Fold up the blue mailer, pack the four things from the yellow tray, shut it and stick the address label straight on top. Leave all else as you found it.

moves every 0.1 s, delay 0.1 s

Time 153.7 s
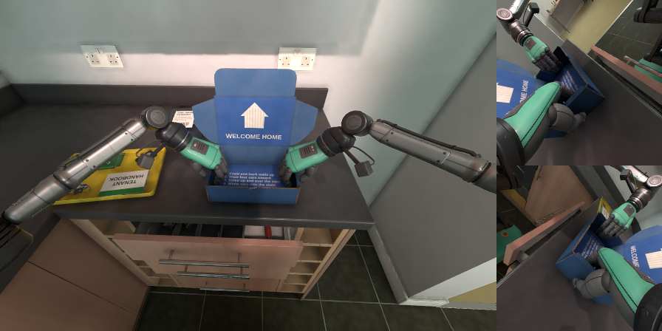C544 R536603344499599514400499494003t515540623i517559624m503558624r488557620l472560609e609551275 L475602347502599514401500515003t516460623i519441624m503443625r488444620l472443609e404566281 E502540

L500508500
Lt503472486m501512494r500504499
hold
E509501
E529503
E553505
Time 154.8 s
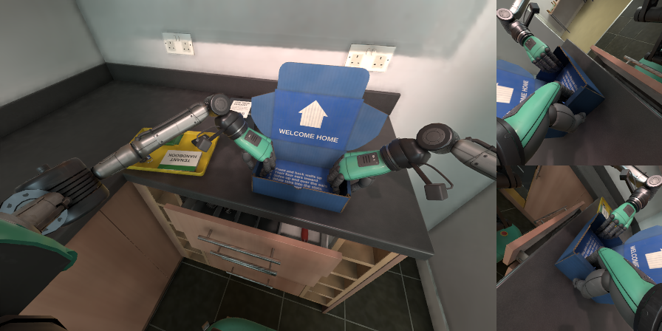C545 R565603331503599514402499521003t514540623i517559624m503558624r488557620l472560609e618550245 L508602351506599513409500541003t515460623i519441624m503443624r487444621l472443609e422566306 E518542

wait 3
Rt504527486 Lt503473487
Rt502514495i502490497m501494498r500499500 Lt501486495i501508497m501506497r500502499
R501505500t500499500i500501500m500500501r500501500 L500507500t500501500i500499500m500500501r500499500
Rm500501500l500501500 Lm500499500l500499500
Rt500499500i499501500m500502500r500502500l500502500 Lt500501500i499498500m500498500r500498500l500498500
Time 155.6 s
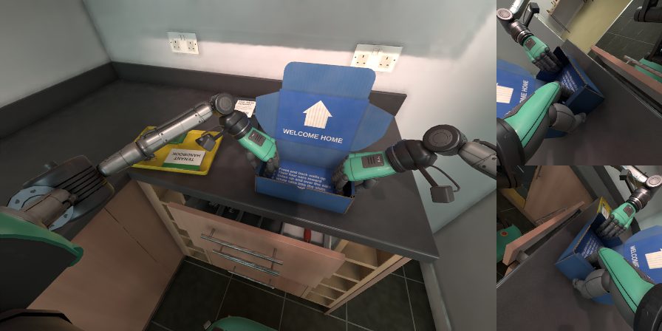C545 R567603331503599514403499522005t514539623i517559625m503558625r487557620l472560609e618550244 L510602350506599513409500542005t515461623i519441624m503442625r487444621l472443609e423566306 E518542

Rt500498500i499501500m500502499r500502500l500503500 Lt500501500i500498500m500498499r500498500l500497500
Rt500497500i499503500m500503500r500503500l500504500 Lt500503500i500497500m500497500r500497500l500496500
Rt500488501i501510500m500510500r500509501l500509500 Lt500513500i501489501m500490500r500490501l500491500
R500498500t501489501i502512500r500509501 L500498500t500512501i502489501r500490501l500490500
R499491500t501491501i503506501m501505501 L500491500i502493501m501494500l500492500
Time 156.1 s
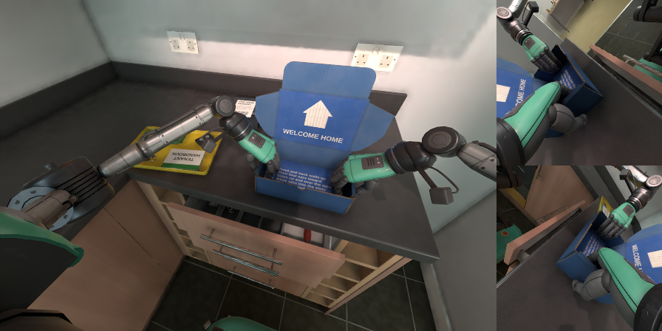C545 R567604330503599514403500523016t514534623i516565625m503564624r487563621l472566609e618550243 L509604350505599512409500542016t515467623i519434624m503436625r487438621l472437609e423566306 E518542

R499480500i503499501r500503500 L500480500i501500501
R500465500i503497500l500501501 L500464500i501503500
R501455500 L500454500500499500500i500503500
R506461500498504500500i501499500 L497459503498495500500i500502500
R510473500496509501500e504486498 L493474505497491501500i500501500
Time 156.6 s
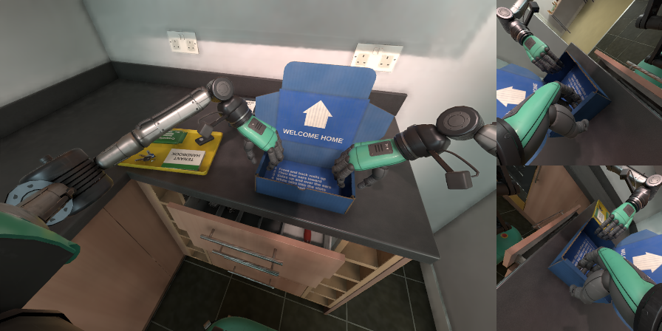C545 R567591330503599514403500523030t515525624i521569625m504569625r487570621l472572609e619547243 L509591350505599513409500542030t515475624i521430625m504430625r487431622l472429609e423562308 E518542

R512486500496510501500 L492488506496490501500
R510493500497508501500 L493494504497491501500
hold
R502499500499502500500
hold
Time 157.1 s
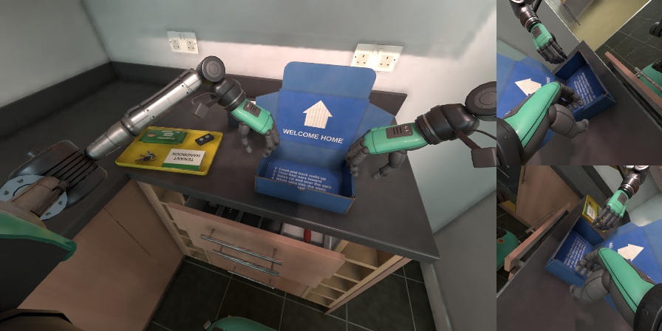C545 R571584330503600508406500535030t515525624i521569626m504569625r487570621l472572610e620543242 L506583352503600508404500529030t515475624i521431625m504430625r487431622l472429609e421560308 E518542

hold
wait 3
R499500499 L499500500
hold
hold
hold
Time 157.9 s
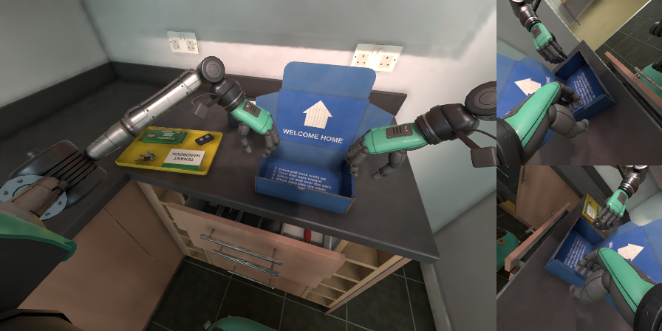C545 R571584330503600508406500535030t515525624i521569626m504569625r487570621l472572610e620543242 L506584352503600508404500529030t515475624i521431625m504430625r487431622l472429609e421560308 E518542

R501504500 L500503500500499500500
R502508500 L501507501
R502510500 L501510501
R501509500 L500509500
R501510500 L500509499
R501513500i500501500 L500510500
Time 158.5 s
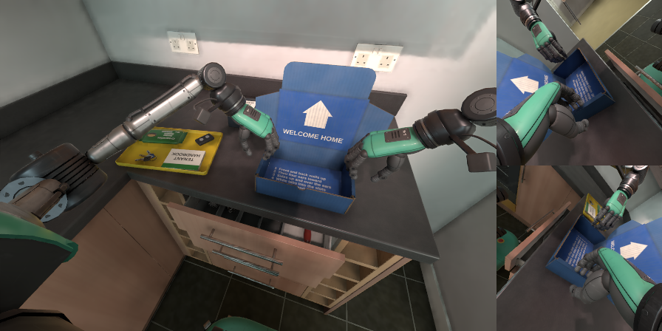C545 R571586330503600508406500535029t515525624i521568625m504569625r487570621l472572610e620544242 L506587352503600509404500528030t515475624i521431625m504430625r487431622l472429609e421561308 E518542

R502514500 L500511500m500501501
R502515500i500503501 L499512501499500502500
R502515500 L498512501
Lm500499503
R503515500i501504502 Lm501498504
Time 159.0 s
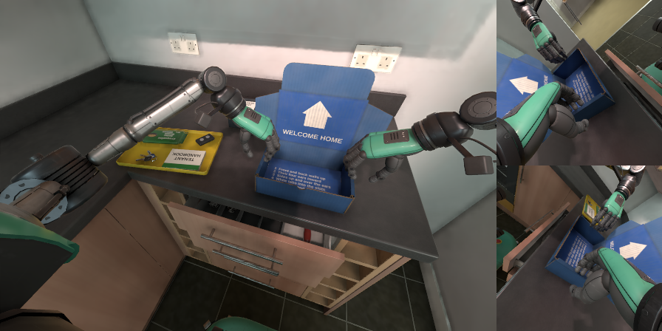C545 R571587331501600510407498535028t515525624i520567624m504569625r487570621l472572610e621545243 L507588353504599509404501528029t515475624i521430625m504432623r487431622l472429609e421562308 E518542

Ri501505502
Ri501505503 Li501501500
Ri501505503 Lm501497504
Ri501506503
hold
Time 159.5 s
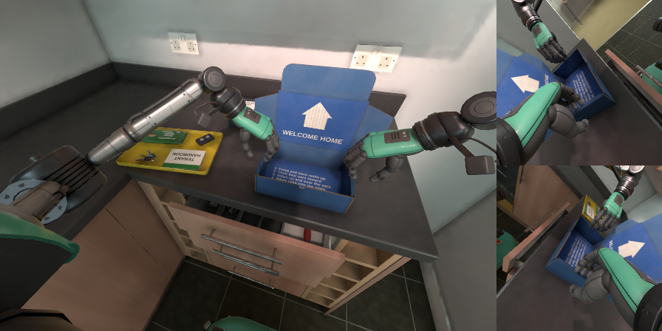C545 R571587331501600510407497535028t515525624i521567625m504569625r487570621l472572610e621545242 L507588353505599510404502528029t515475624i522430625m504432624r487431622l472429609e421562308 E518542

Ri501507502 Lm500496504
Li499502500
Ri501507501 Lm500495504
Ri501508501 Li499501500
Lm500494504
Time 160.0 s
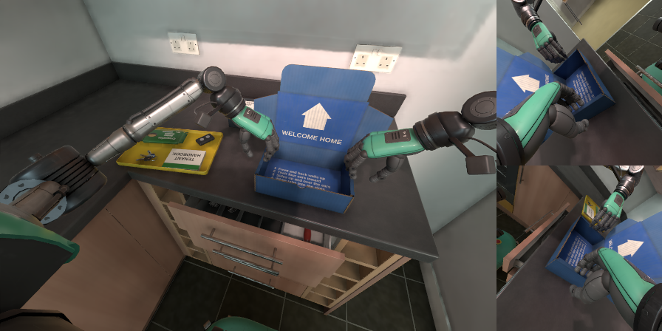C545 R572587331501600510407497535029t515525624i521569625m504569625r487570621l472572610e621545242 L507588353504599510404502528028t515475624i521431626m504433625r487431622l472429609e421562308 E518542

Lm500493505
R501515501
R501507501 Lm500492504
R500499501 Li501500500
R498497502 Lm501491504
R495499503i501504501 Lm500490505
